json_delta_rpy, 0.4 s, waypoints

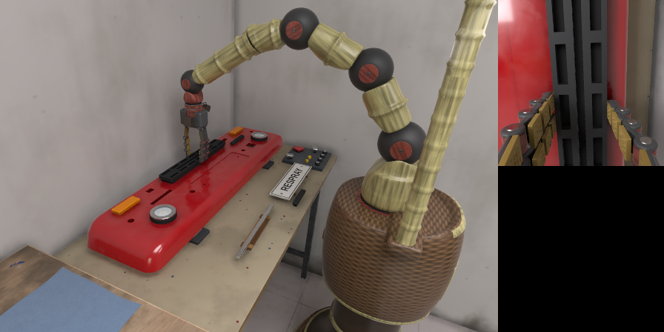R 733 11 929, 0 0 -100, 100 1 0, 57. Base. Camera 69 958 1471, 37 -81 -46, -90 -43 3

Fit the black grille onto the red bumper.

{"arm": {"position": {"x": -0.2, "y": -0.8, "z": -10.7}, "grip": 0.36}}
